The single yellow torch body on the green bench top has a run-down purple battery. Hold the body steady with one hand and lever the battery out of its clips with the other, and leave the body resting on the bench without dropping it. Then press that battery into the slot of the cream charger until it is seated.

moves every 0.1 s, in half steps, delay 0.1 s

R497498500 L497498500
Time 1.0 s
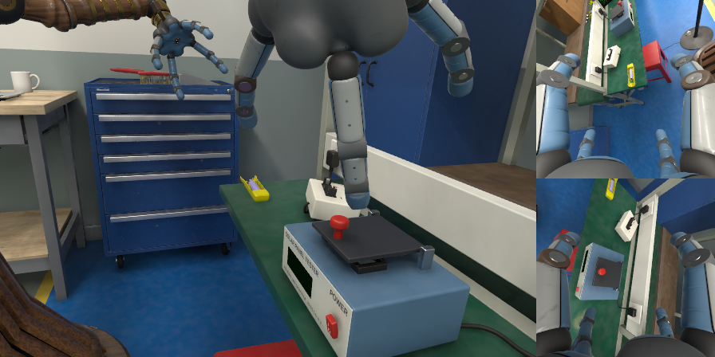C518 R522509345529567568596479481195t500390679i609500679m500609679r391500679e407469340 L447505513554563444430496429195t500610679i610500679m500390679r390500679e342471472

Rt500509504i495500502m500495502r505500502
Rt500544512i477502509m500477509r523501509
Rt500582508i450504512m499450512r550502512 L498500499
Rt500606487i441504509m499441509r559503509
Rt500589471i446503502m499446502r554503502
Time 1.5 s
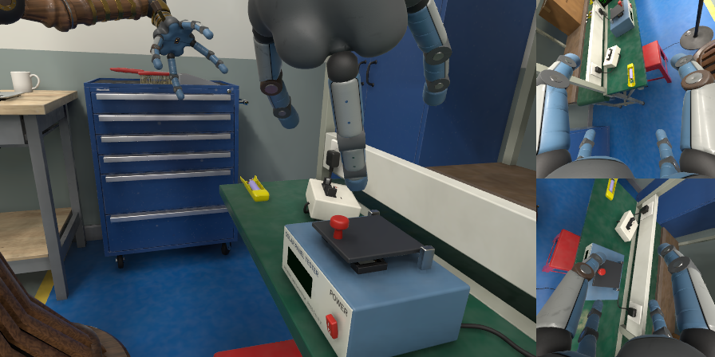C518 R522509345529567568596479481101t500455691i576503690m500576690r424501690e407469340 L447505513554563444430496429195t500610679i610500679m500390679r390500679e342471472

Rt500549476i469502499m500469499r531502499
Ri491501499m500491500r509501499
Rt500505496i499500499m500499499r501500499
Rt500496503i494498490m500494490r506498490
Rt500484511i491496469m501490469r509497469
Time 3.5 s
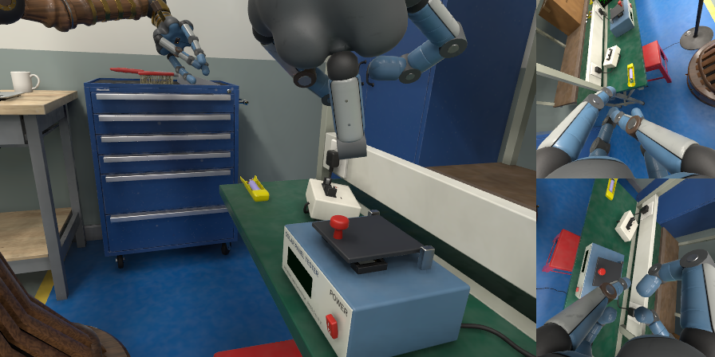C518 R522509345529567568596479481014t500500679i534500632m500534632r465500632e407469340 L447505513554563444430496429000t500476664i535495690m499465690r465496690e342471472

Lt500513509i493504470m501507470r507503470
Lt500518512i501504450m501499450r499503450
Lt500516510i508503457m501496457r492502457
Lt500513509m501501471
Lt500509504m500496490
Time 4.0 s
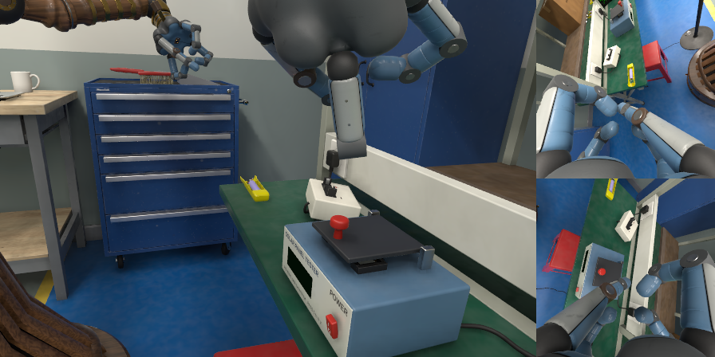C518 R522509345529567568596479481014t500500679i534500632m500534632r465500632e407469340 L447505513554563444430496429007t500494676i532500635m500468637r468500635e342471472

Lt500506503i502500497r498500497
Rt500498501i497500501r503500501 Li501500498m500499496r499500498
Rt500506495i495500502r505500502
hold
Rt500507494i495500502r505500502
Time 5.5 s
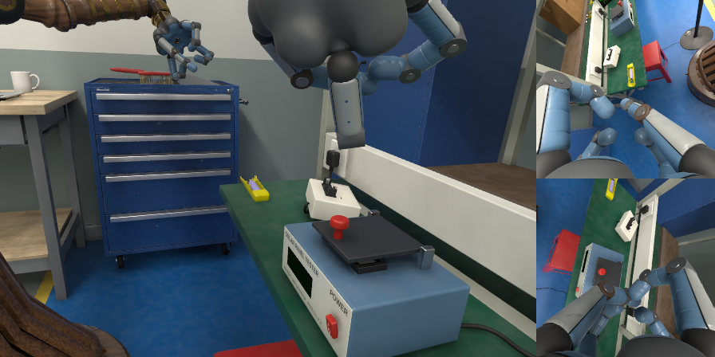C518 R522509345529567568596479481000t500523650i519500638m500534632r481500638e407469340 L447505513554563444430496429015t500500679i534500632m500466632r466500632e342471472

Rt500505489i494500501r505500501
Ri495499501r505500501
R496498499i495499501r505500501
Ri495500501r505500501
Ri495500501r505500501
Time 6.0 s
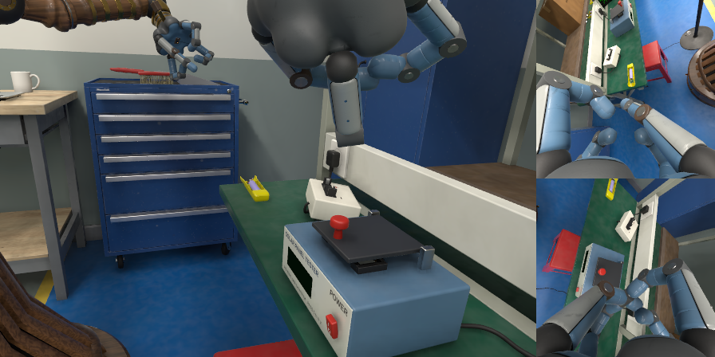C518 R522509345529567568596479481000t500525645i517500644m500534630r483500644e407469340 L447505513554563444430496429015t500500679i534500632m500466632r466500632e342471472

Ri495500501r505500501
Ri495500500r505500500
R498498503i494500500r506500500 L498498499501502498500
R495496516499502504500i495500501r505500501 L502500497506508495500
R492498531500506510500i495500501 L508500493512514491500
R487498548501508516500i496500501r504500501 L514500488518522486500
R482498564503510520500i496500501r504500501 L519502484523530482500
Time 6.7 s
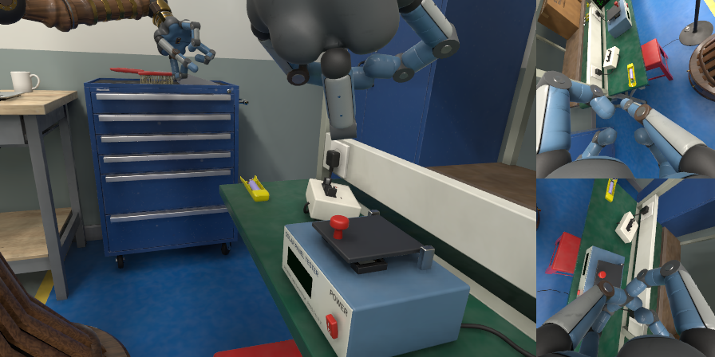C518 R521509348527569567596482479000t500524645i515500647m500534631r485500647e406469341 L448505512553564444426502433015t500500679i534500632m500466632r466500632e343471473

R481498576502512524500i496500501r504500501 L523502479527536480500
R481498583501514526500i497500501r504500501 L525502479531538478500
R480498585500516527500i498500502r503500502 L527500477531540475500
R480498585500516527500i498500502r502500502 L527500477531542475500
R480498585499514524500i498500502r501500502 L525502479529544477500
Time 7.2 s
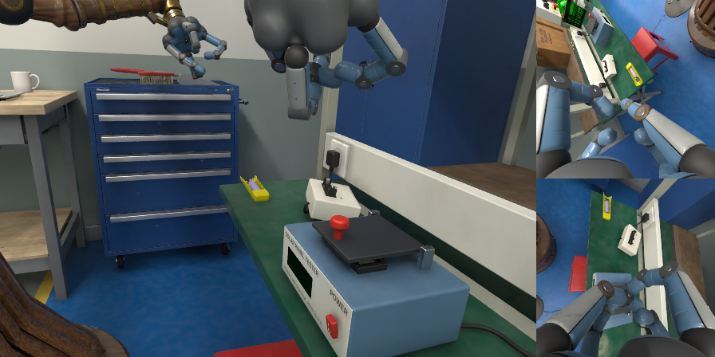C518 R516509369519573565594505467000t500525645i515500653m500534630r486500652e402470346 L455506506547568444412533466015t500500679i534500632m500466632r466500632e348471473

R479498586499514524500i499500503r501500503 L527502477527544477500
R479500586498516526500i500500503r500500503 L527502477527544477500
R478498583498518526500i501500503r499500503 L527500477527544477500
R478498583498516523500i502500504r498500504 L525500476525544476500
R480498585497516525500i502500504 L525502476525544476500
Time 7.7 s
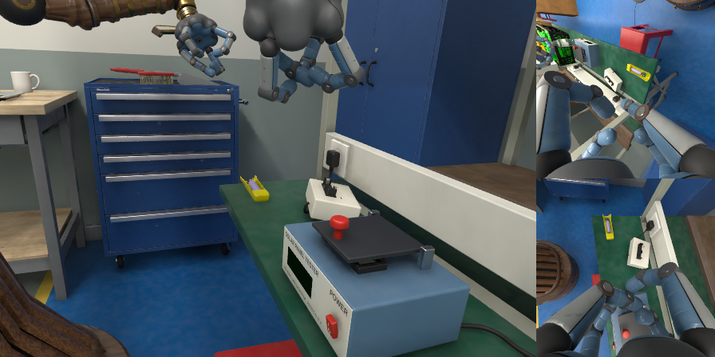C518 R510509395509579561582529451000t500525645i514500658m500534630r486500657e401470350 L463507500538574444420557520015t500500679i534500632m500466632r466500632e357471472

R480498585497518525500i502500504r498500504 L527502477523546475500
R480498585497518525500i502500504r498500503 L527500477522546477500
R481498583495518524500i502500504r498500503 L527500477522546477500
R480498585495518524500i503500504r498500503 L525502476522546477500
R478498583496518522500i503500504r498499503 L527502477522546477500
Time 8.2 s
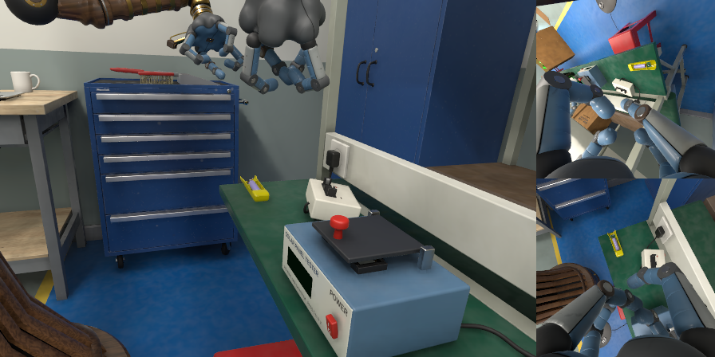C518 R505509416500582557566542438000t500525645i518500664m500534630r483501662e405470352 L470508494532577445450563559015t500500679i534500632m500466632r466500632e364470471

R479496582495518521500t500503494i503500503r498499503 L527502477519548477500
R478496583493518522500i503500503r498500503 L525500476519548477500
R480498585493518522500i503500503r498500503e552488511 L527500477519548477500
R480498585493518522500i503500503r498500503 L527502477517548477500
R479498582492518521500t500503495i503500503r497500503 L527502477515548479500
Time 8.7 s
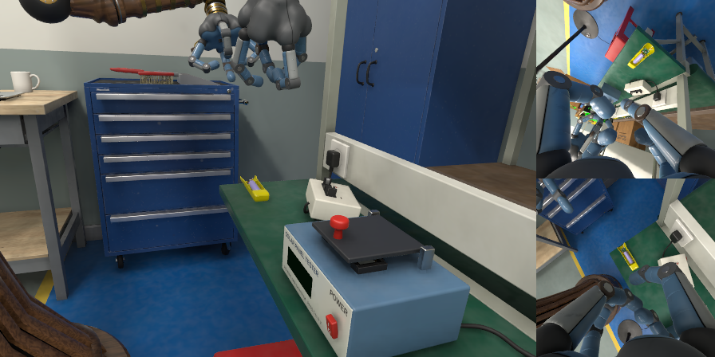C518 R500509440491585552543550425000t500525644i522500669m500534630r479500668e415468355 L477509488525581446498556583015t500500679i534500632m500466632r466500632e373469470

R479498582494516518500i503500503r497500503 L525500476515548479500
R481498576496512512500i503500503r497500503 L524500478514546478500
R482498564i503500503r497500503 L523500479510536483500
R484496553t500503494i503500503r497500503 L523500479508526489500e532490491
R487498538i503500503r497500503 L524502478505514494500
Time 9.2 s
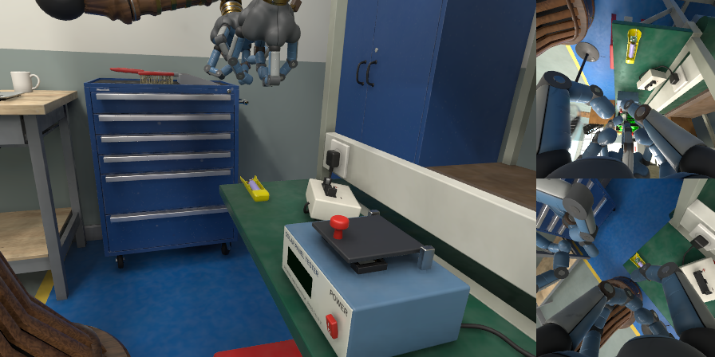C518 R495510462485587548526550417000t500525644i527500674m500534630r475500672e426464361 L485510482517583447544541580015t500500679i534500632m500466632r466500632e381467470

R494498525i503500503r497500503 L524502478
R496498512i503500503r497500503 L512500487
Rr497500503 L502498494
Rr497500503
Rt500503495
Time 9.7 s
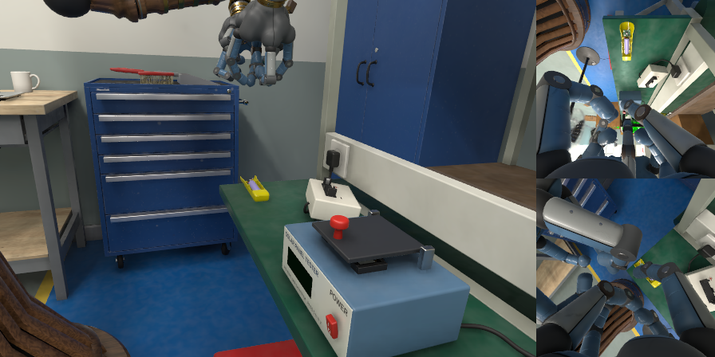C518 R494509469485586548526550418000t500524644i532500679m500534630r470500677e428463364 L489510478516584448550538578015t500500679i534500632m500466632r466500632e385466468

hold
hold
R500500497 L497498498
hold
R498498496
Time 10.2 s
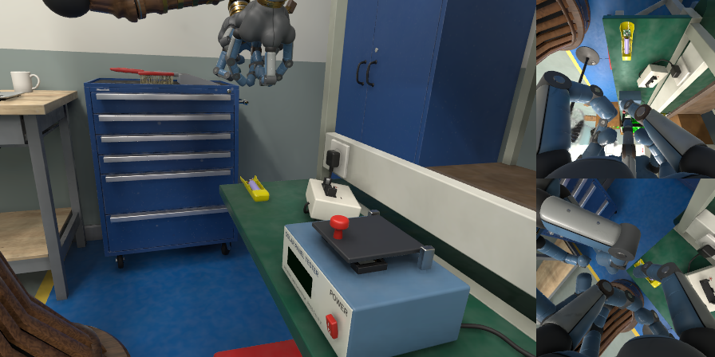C518 R494510468485586548526551418000t500524644i532500679m500534630r468500679e428463364 L489510478517584448550538578015t500500679i534500632m500466632r466500632e385466468

hold
hold
hold
R498502499 L498500499
R498510499e511508498 L498508499e507510500
R498520499e511520498 L498520499e507522500
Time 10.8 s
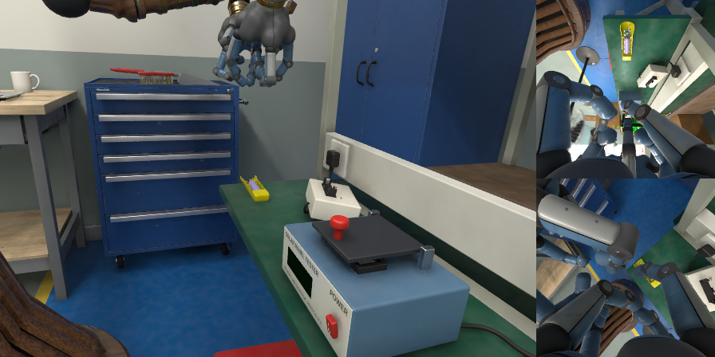C518 R494511468485586548526551418000t500524644i532500679m500534630r468500679e428464363 L489511478517584448550538578015t500500679i534500632m500466632r466500632e385467468

R498530499t500503496e509532502 L498532499e507532500
R497538500t500504495e505536504 L498540499e506536499
R498548499e503538502 L497548498e504538501
R498546499t500503495e503538502 L497546498e504538501
R497540498e506538502 L498538499e507538500
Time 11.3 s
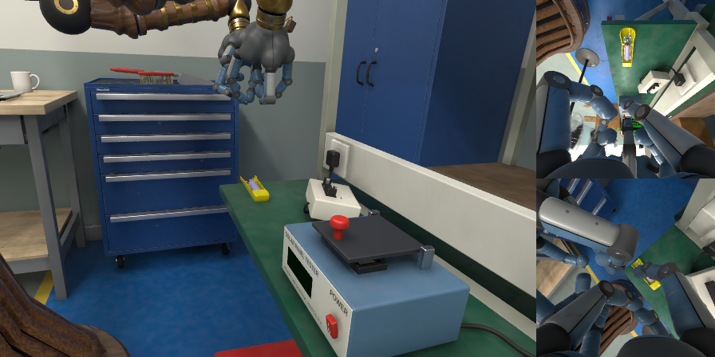C518 R494521468485586548526551418000t500525645i532500679m500535630r468500679e428472363 L489522478516584448550539578015t500500679i534500632m500466632r466500632e385475468

R497538498e506538502 L498536499e507538500
R498538499e506538502 L498538499e507538500
R498540499t500503496e506538502 L498540499e506538502
R498540499t500503497e506538502 L498540499e506538502
R498538499e506538502 L498538499e507538500
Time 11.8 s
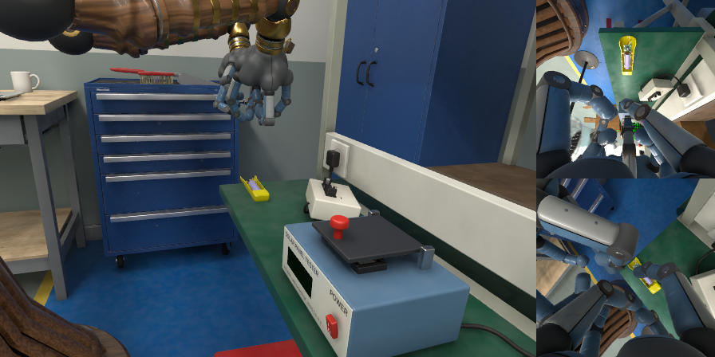C518 R494534468485586548526551418000t500525645i532500679m500535631r468500679e428485363 L489534478516584448550538578015t500500679i534500632m500466632r466500632e384488468

R498536499e506538502 L498538499e506538499
R497538498e506538502 L498538499e506538499
R497540498e506538502 L498538499e504538501
R498538499e506538502 L498538499e506538502
R498536499e506538502 L498536499e507538500
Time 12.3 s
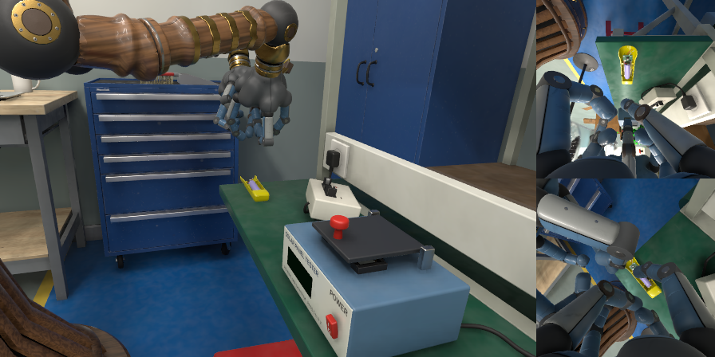C518 R494544468485586548526551418000t500525646i532500679m500535631r468500679e428494363 L489544478517584448550538578015t500500679i534500632m500466632r466500632e385497468

R498538499e506538502 L498538499e506538499
R498538499e505538504 L498538499e506538499
R498536499e505538504 L498536499e504538501
R497536500e506538502 L498536499e506538502
R498532499e507538500 L498532499e507538500
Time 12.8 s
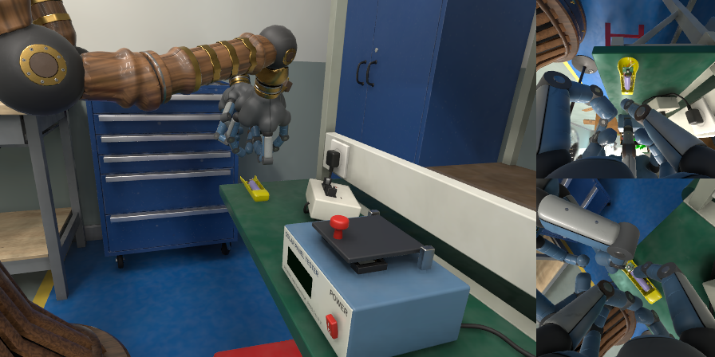C518 R494555468485586548526551418000t500525646i532500679m500535631r468500679e428505363 L489555478517584448550538578015t500500679i534500632m500466632r466500632e385508468

R498524499e509534502 L498524499e508536499
R498514499e506520502 L498512499e507522500
hold
hold
hold
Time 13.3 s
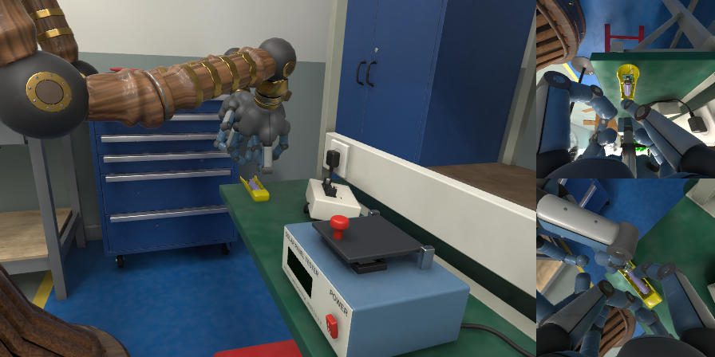C518 R494559468485586548526551418000t500525646i532500679m500535631r468500679e428513363 L489560478517584448550538578015t500500679i534500632m500466632r466500632e385516468

hold
hold
R498510499 L498512499
R498522499 L498526499
R496532499 L497534500
R496538499 L497538500
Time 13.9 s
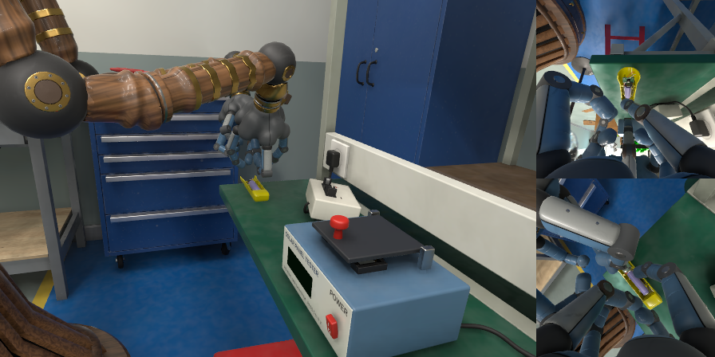C518 R494562468485586548526551418000t500525646i532500679m500535631r468500679e428513363 L489563478516584448550538578015t500500679i534500632m500466632r466500632e385516468

R497536500502500501500 L498540499500498500500
R498530499 L498534499
R500524497500500500500 L498524499
R498516499 L498518499
R498506499 L498508499
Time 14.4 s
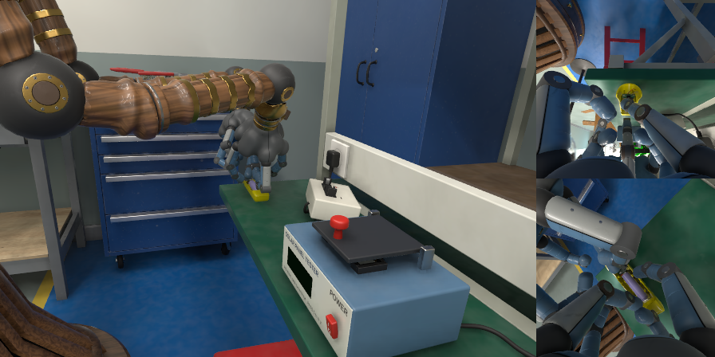C518 R493572468484586549526551418000t500525646i532500679m500535631r468500679e427513363 L489573478516584448549539578015t500500679i534500632m500466632r466500632e384516469

hold
hold
hold
R500502500
R500508500
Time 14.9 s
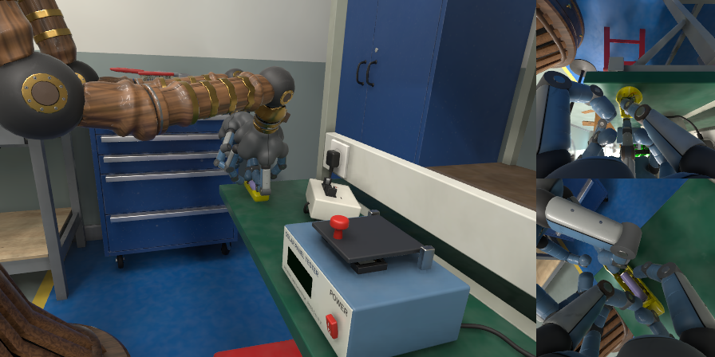C518 R493573468484586549526551418000t500525646i532500679m500535631r468500679e427513364 L489574478517584448549539578015t500500679i534500632m500466632r466500632e383516469

R498512499
R497514498 L498500499
R496514499
R496514502
R496514502
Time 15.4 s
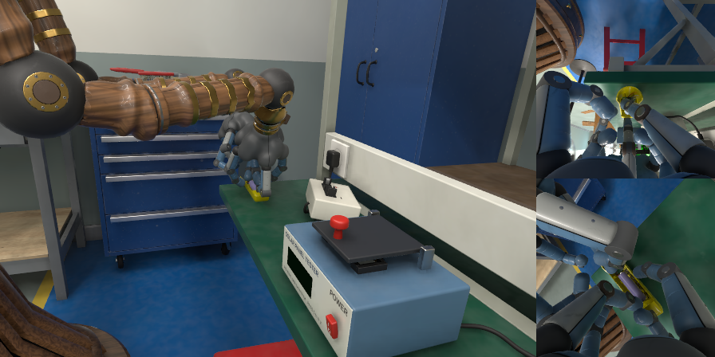C518 R494574468485587547526549417000t500526645i532500679m499532628r468500679e427513364 L489574478517584448549539578014t500500679i534500632m500466632r466500632e383516469

R494514501t500502495
R493514502
R493514502
R493514502
hold
hold
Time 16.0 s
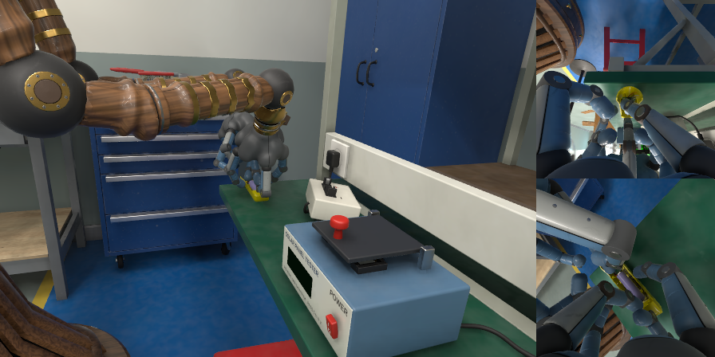C518 R494574468486588546526548416000t500526643i532500679m499531626r468500679e428513364 L489574478517584448549539578014t500500679i534500632m500466632r466500632e384516469

Rt500502495i495500500r505500500
hold
Ri495500500r505500500
Rt500503495i495500500r505500500 Lt500500499
Ri495500500r505500500
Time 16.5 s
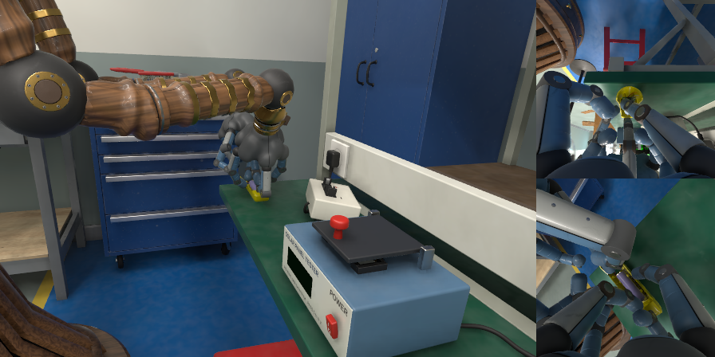C518 R494575468486588546526548416000t500525642i528500680m499531626r472500680e428513364 L489574478517584448549539578014t500500679i534500632m500466632r466500632e384516469

Rt500503496i495500500r505500500
Rt500502497i495500500r505500500 Lt500500501
hold
Ri495499500r505500500
Rt500502495i494499500r506500500
hold
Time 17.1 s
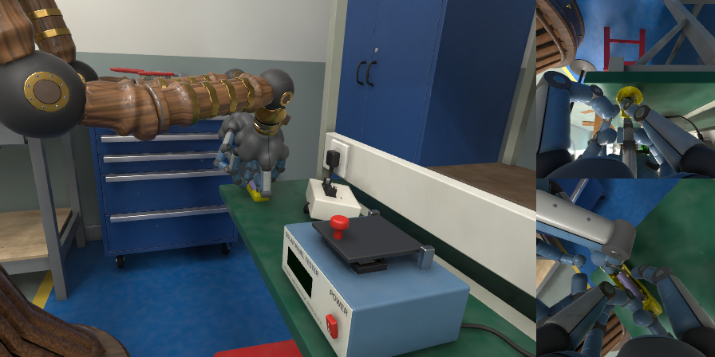C518 R494574468486587547526549417000t500526643i527500682m499531626r473500682e428513364 L489574478517584448549539578014t500500679i534500632m500466632r466500632e384516469

hold
L502502497
L504504495
Lt500502500
Lt500502501
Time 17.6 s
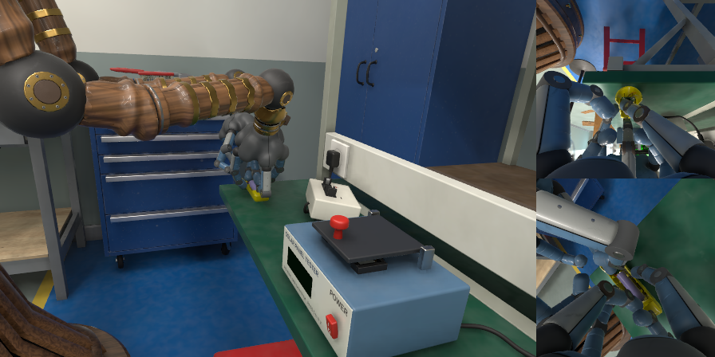C518 R494574468486587546526549417000t500525642i527499684m499531626r473500684e428513364 L489574478517584448549539578013t500498678i534500632m500466632r466500632e384516469

Lt500503501
hold
L500500497
L501500496t500503502
L502500494
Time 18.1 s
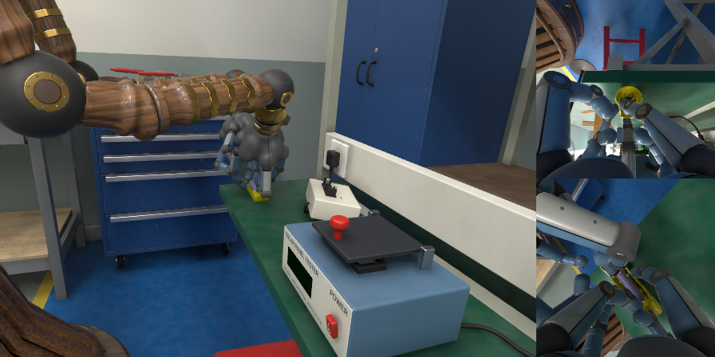C518 R494574468486587546526549417000t500525642i527499684m499531626r473500684e428513364 L490574477517584448549539578014t500499678i534500632m500466632r466500632e384516469

L502500494
L500502493
L500502493
L500502493t500503502
L500502493
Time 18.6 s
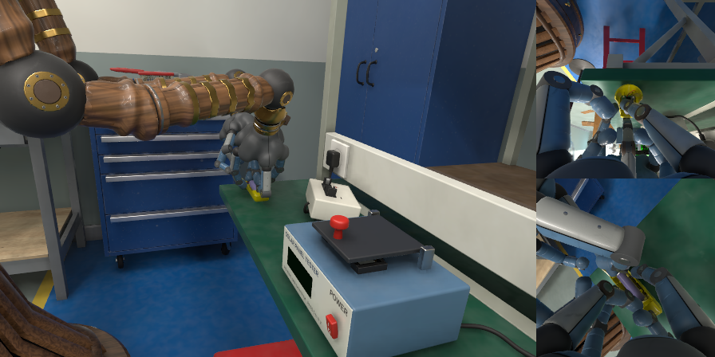C518 R494574468486587546526549417000t500525642i527499684m499531626r473500684e428513364 L490574476517584448549538578014t500500679i534500632m500466632r466500632e384516468

L502502491
Lt500504502
L503500492
hold
L503498492t500504501
L503496492
L503496492t500502500
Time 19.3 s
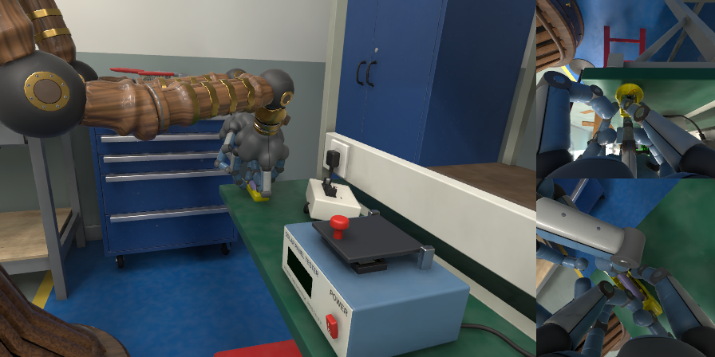C518 R494574468486587546526549417000t500525642i527500684m499531626r473500684e428513364 L490574476517584448549538578016t500502680i534500632m500466632r466500632e384516468

L503496492
L503494492t500501500
L503492492
L503492492t500498499
L502492494t500495498
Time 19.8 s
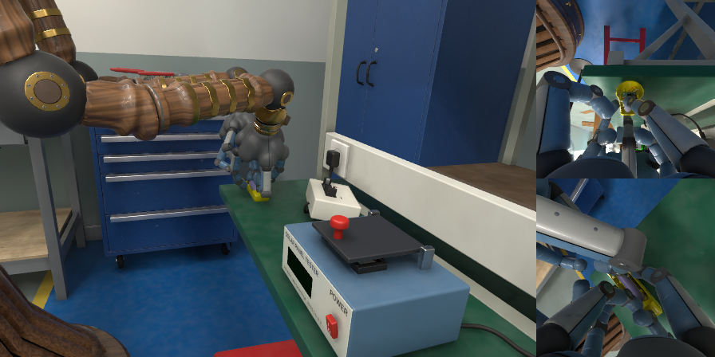C518 R494574468486587546526549417000t500525642i528500684m499531626r473500684e428513364 L490573476517584449549538578022t500507681i534500632m500466632r466500632e384516468

L502490494
L503490492
L502492494
Lt500495498
Lt500494498
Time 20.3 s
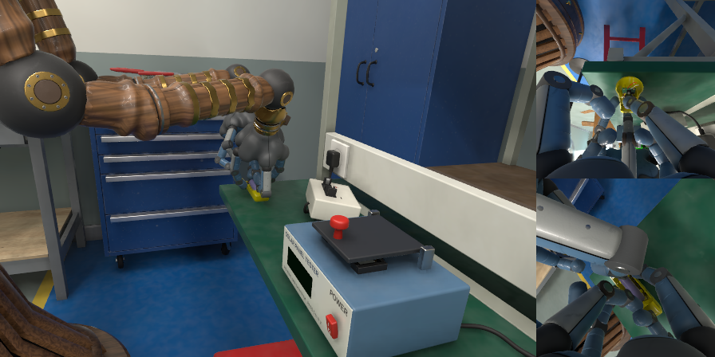C518 R494574468486587546526549417000t500525642i528500684m499531626r473500684e428513364 L490571475517584449549538578021t500506681i534500632m500466632r466500632e384516468

Lt500492497
Lt500490495
Lt500490495
L503498492t500489494
L503498490t500491494
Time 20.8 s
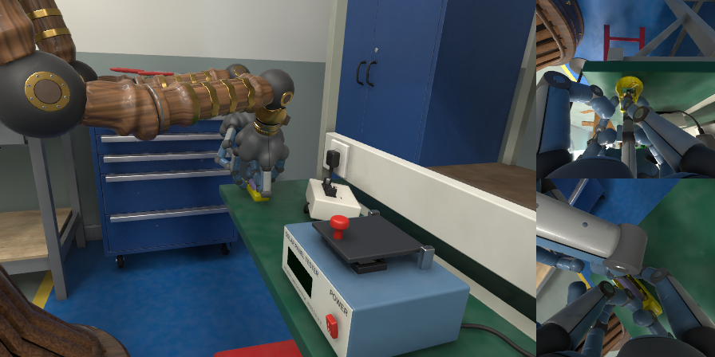C518 R494574468486587546526549417000t500525642i528500684m499531626r473500684e428513364 L490571475517584449549538578015t500501680i534500632m500466632r466500632e384516468

Lt500490494
Lt500495497
L504502488t500499499
Lt500502501
Lt500504502
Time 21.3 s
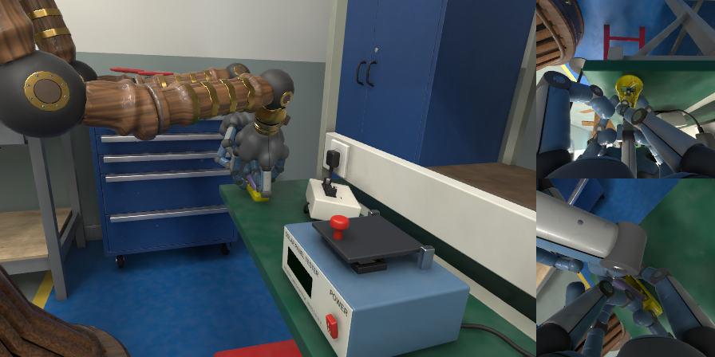C518 R494574468486587546526548417000t500525642i528500684m499531626r473500684e428513364 L490570475517584448549538578004t500489673i534500632m500466632r466500632e384516468

L502504487t500506503
Lt500507504
L504502488t500509505
L504500488t500511506
L502500487
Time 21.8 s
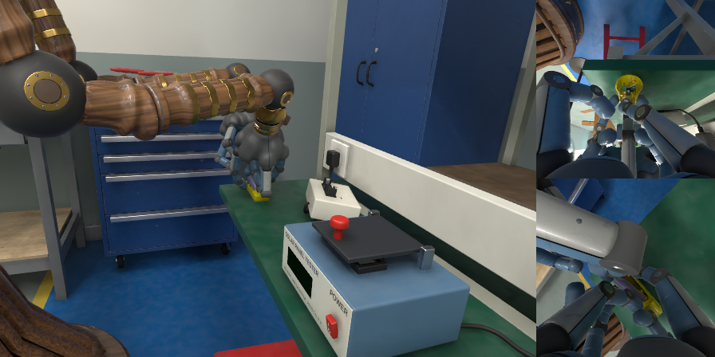C518 R494574468486587546526548417000t500525642i528500684m499531626r473500684e428513364 L490570475517584448549538578011t500496676i534500632m500466632r466500632e384516468

L502498487
L503496490t500503502
L503496490
L504496488t500500501
L504496488t500496498
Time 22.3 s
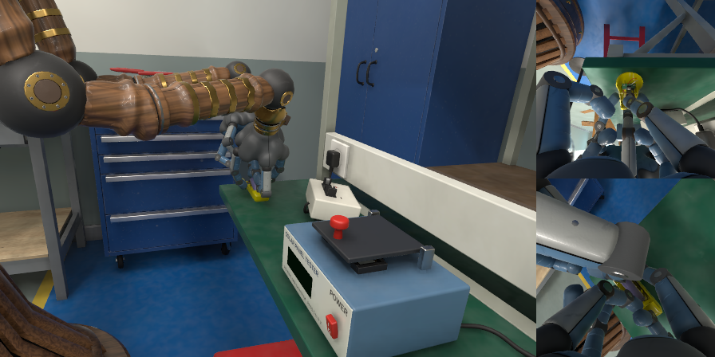C518 R494574468486587546526549417000t500525642i528500684m499531626r473500684e428513364 L490569474517584449549538579021t500507682i534500632m500466632r466500632e384516468

Lt500494497
L503498490
Lt500493496
Lt500492496
Lt500492495
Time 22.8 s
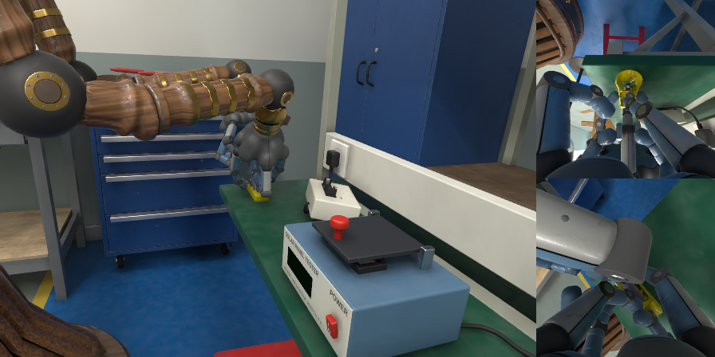C518 R494574468486587546526548417000t500525642i528500684m499531626r473500684e428513364 L491568474517584449549538579019t500505681i534500632m500466632r466500632e384516468

Rt500503496i505500500r495500500 Lt500494496
Rt500503497r495499500
Ri505500500r495499500 L502504491t500497498
Ri505500500r495500500 Lt500498499
Rt500502496i505500500r495500500
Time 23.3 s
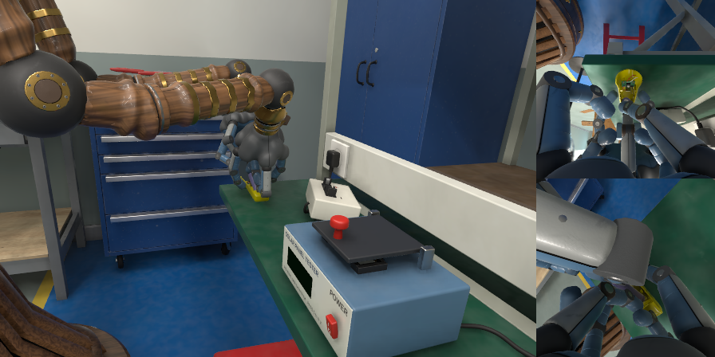C518 R494574468486588546526548416000t500526643i532500684m499531626r469500684e428513364 L491568474517584448549538578010t500495675i534500632m500466632r466500632e384516468

Ri505500500r495500500 Lt500501501
Ri504500499r496500499 Lt500504503
Rt500502495i501500499r498500499 Lt500505504
Ri499500498r500500498 Lt500506504
Rt500503496i497500498r502500498 Lt500508505
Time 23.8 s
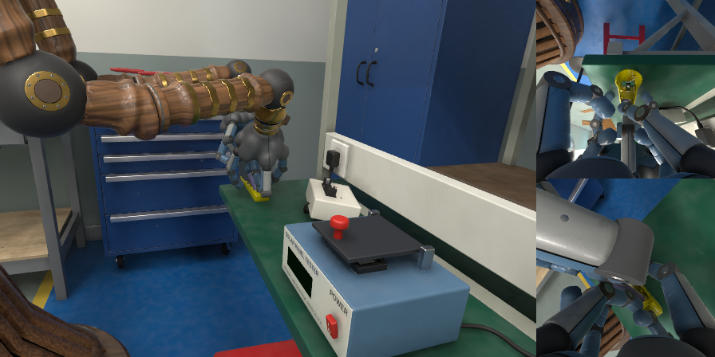C518 R494574468486588546526548416000t500525642i537500683m499531626r463500683e428513364 L491568474517584448549538578009t500495676i534500632m500466632r466500632e384516468

Rt500503497i497500498r503500498 Lt500508505
Ri497500498r504500498 Lt500506503
Ri497500498r503500498 Lt500505502
Lt500501500
Lt500498499
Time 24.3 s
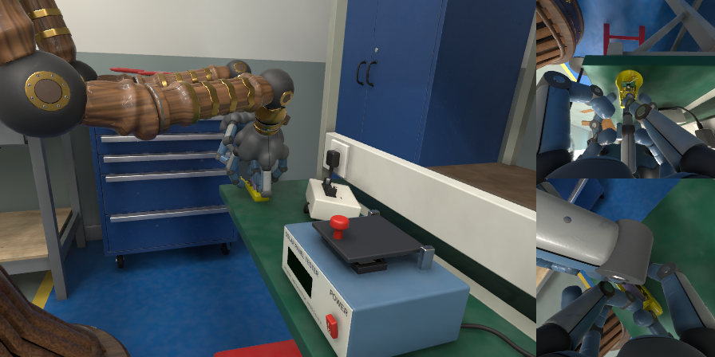C518 R494574468486588546526548416000t500526643i533500680m499531626r467500680e428513364 L491568474517584448549538578020t500506682i534500632m500466632r466500632e384516468

R493512502509498504500 L500500490
R494510501514500505500 L500498490t500494497
R493508500518500506500t500502495 L500498490t500493496
R494506498520498507500t500502496 L500496490t500492496
R494506498520498507500t500502495 L500496490t500493496
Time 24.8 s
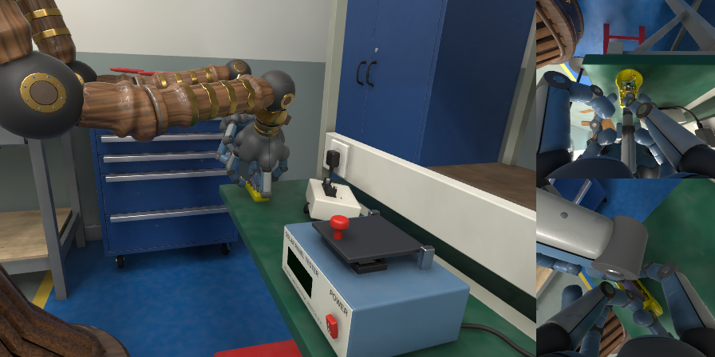C518 R494574468485585550526552419000t500526643i532500679m500531626r468500679e427513363 L491568474517584449549538579019t500505681i534500632m500466632r466500632e384516468

R494506498520500507500t500502496 L500498490t500495497
R494506501515500506500 L500500490
Rt500502497 Lt500498499
Lt500500501
Lt500502502
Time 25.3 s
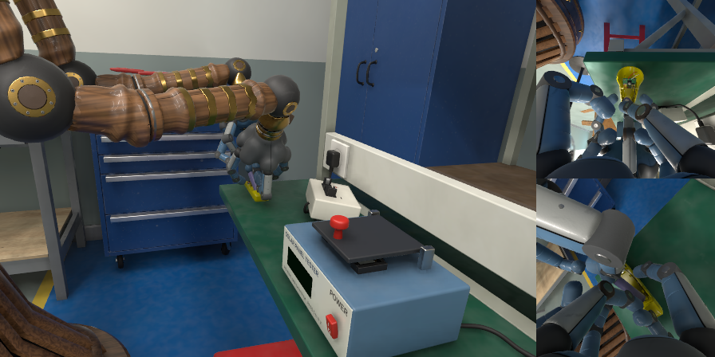C518 R494572467482580557524560423000t500526643i532500679m499531626r468500679e425514362 L490567473517584448549538578009t500495675i534500632m500466632r466500632e383516468

Rt500502495 Lt500504503
Ri495500500r505500500
hold
Rt500503495i495500500r505500500
Ri495500500r505500500 Lt500502501
